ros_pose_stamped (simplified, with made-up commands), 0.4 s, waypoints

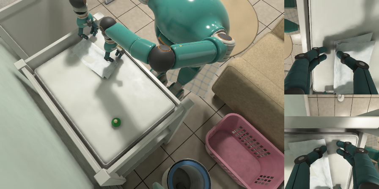R 415 -338 931, 1 0 -100, -100 -6 -1, 24, tips 0 -21 145, 12 20 147, -12 20 147. L 399 -130 931, 0 0 -100, 100 6 0, 25, tips 0 21 146, 12 -20 146, -12 -20 146. Camera 686 422 1837, -26 -30 -92, -76 65 0
right_pose: {position: {x: 0.4151, y: -0.3377, z: 0.9306}, orientation: {x: -0.727, y: 0.686, z: -0.003, w: 0.002}}
right_gripper: {position: 0.0241}
right_thumb: {thumb_x: 0.0000, thumb_y: -0.0211, thumb_z: 0.1454}
right_index: {index_x: 0.0115, index_y: 0.0201, index_z: 0.1466}
right_middle: {middle_x: -0.0115, middle_y: 0.0201, middle_z: 0.1469}
left_pose: {position: {x: 0.3988, y: -0.1299, z: 0.9315}, orientation: {x: 0.685, y: 0.729, z: -0.001, w: 0.001}}
left_gripper: {position: 0.0246}
left_thumb: {thumb_x: 0.0000, thumb_y: 0.0214, thumb_z: 0.1456}
left_index: {index_x: 0.0115, index_y: -0.0202, index_z: 0.1463}
left_middle: {middle_x: -0.0115, middle_y: -0.0202, middle_z: 0.1465}

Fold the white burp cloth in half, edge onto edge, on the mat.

right_pose: {position: {x: 0.4440, y: -0.3356, z: 1.0112}, orientation: {x: -0.727, y: 0.686, z: -0.003, w: 0.003}}
right_gripper: {position: 0.0245}
right_thumb: {thumb_x: 0.0000, thumb_y: -0.0217, thumb_z: 0.1458}
right_index: {index_x: 0.0115, index_y: 0.0204, index_z: 0.1467}
right_middle: {middle_x: -0.0115, middle_y: 0.0208, middle_z: 0.1467}
left_pose: {position: {x: 0.4287, y: -0.1269, z: 1.0114}, orientation: {x: 0.684, y: 0.729, z: -0.001, w: 0.001}}
left_gripper: {position: 0.0255}
left_thumb: {thumb_x: 0.0000, thumb_y: 0.0216, thumb_z: 0.1457}
left_index: {index_x: 0.0115, index_y: -0.0204, index_z: 0.1470}
left_middle: {middle_x: -0.0115, middle_y: -0.0207, middle_z: 0.1468}
